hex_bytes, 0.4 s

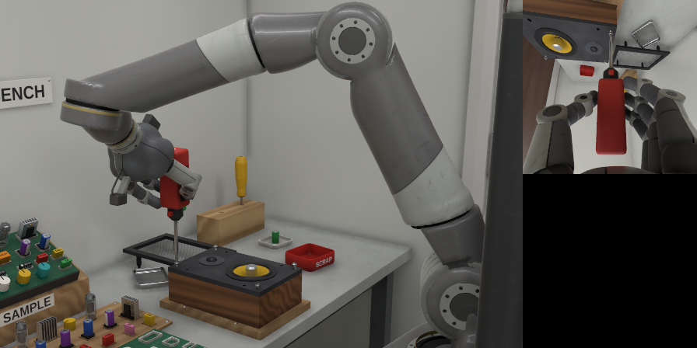R -158 307 1199, 34 64 69, -88 -4 47, 35, tips 0 -28 174, 30 29 178, 0 30 178, -30 29 178. Base. Camera 1341, 0 23 97, 100 -1 0

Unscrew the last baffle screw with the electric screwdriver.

800800800800800800DDD800800800800800800800800800800800800800800800
